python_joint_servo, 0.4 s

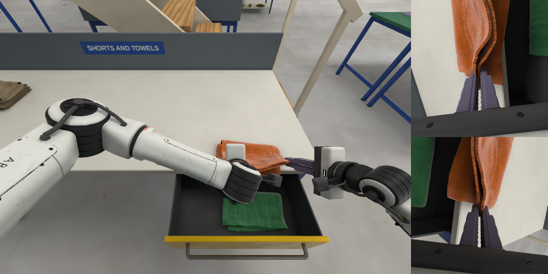R joints -15 49 -1 128 -141 57 -65, 456 -291 866, 66 22 -72, 74 0 68, 5. L joints 78 -1 -108 101 -147 86 22, 460 -85 873, 67 -7 -74, -74 0 -67, 6. Torso joints 391. Base. Head 0 49. Camera 148 0 1356, 65 0 -76, 0 -100 0
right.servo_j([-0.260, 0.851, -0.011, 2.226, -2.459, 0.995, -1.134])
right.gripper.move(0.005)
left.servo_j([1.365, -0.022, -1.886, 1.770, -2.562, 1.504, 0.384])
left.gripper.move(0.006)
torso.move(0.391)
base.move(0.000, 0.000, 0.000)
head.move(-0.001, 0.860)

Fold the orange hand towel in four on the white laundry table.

right.servo_j([0.080, 0.888, -0.118, 2.178, -2.312, 1.278, -1.076])
right.gripper.move(0.004)
left.servo_j([1.446, 0.032, -1.761, 1.712, -2.368, 1.445, 0.212])
left.gripper.move(0.000)
